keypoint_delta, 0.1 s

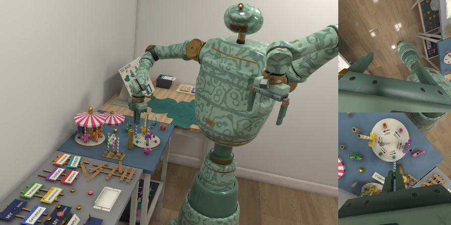R -90 797 1566, 1 100 0, 63 0 -77, 7. L 377 446 1021, 0 100 0, -65 0 76, 110. Base. Camera 948, 4 42 91, 99 -11 0

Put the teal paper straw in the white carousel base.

R500506500497499503502499496 L500500500 B500500500
